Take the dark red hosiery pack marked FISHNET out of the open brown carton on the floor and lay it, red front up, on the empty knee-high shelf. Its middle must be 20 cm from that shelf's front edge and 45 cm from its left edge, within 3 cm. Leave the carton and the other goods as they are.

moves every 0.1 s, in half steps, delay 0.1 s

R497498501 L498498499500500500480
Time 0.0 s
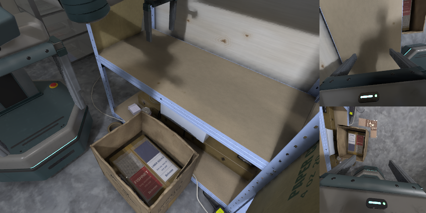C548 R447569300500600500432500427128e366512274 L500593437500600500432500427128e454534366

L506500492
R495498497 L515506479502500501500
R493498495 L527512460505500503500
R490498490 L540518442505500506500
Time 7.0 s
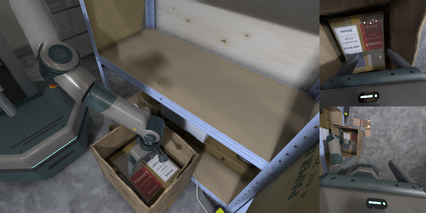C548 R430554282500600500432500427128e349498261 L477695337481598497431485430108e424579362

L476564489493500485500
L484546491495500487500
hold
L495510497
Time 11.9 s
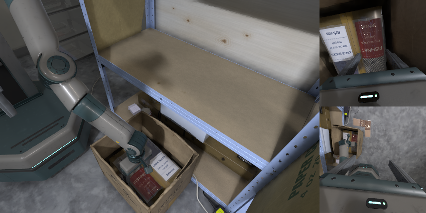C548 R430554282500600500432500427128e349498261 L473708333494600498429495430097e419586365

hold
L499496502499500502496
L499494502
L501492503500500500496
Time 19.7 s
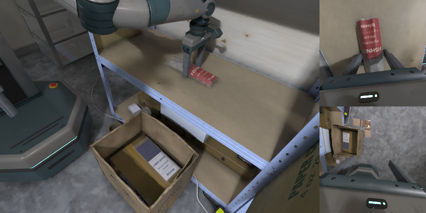C548 R430554282500600500432500427128e349498261 L534624415500600500432500427084e459545376

L499496502500500500509
hold
L498494499500500500510
hold
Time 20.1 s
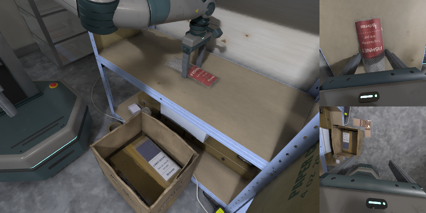C548 R430554282500600500432500427128e349498261 L534623415500600500432500427104e459545376

hold
hold
L499498502500500500514
hold
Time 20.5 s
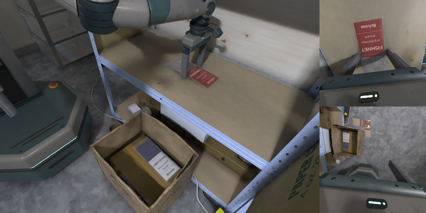C548 R430554282500600500432500427128e349498261 L534623415500600500432500427118e459545376

hold
L497496501
hold
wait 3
L498486499
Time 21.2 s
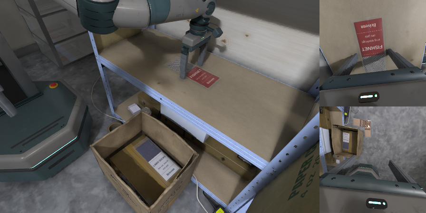C548 R430554282500600500432500427128e349498261 L534623415500600500432500427118e459545376

L498474499
L495456497
L492442494
L486426488
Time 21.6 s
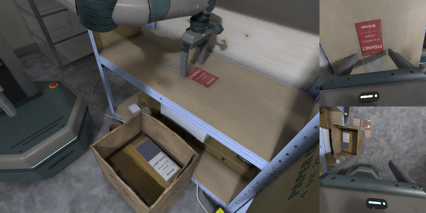C548 R430554282500600500432500427128e349498261 L534618414500600500432500427118e459542374

L482414480
L475414476
L475422473
L477440477
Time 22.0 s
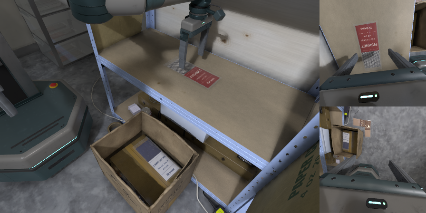C548 R430554282500600500432500427128e349498261 L530605411500600500432500427118e456534369

L480454479
L486472488
hold
hold
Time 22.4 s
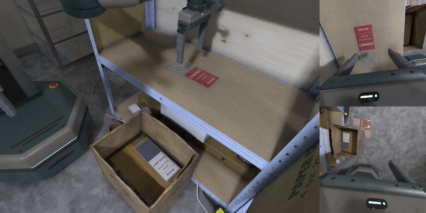C548 R430554282500600500432500427128e349498261 L528599408500600500432500427118e454531366

hold
hold
hold
hold
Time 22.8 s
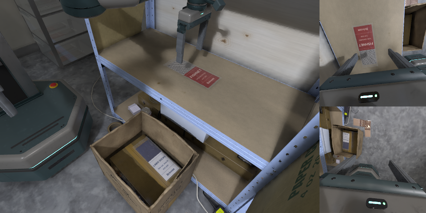C548 R430554282500600500432500427128e349498261 L528599408500600500432500427118e454531366

hold
hold
hold
hold
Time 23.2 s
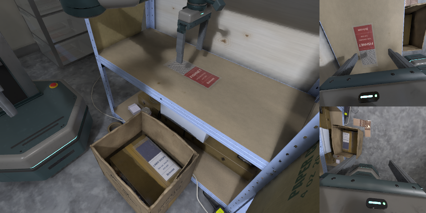C548 R430554282500600500432500427128e349498261 L528599408500600500432500427118e454531366

done
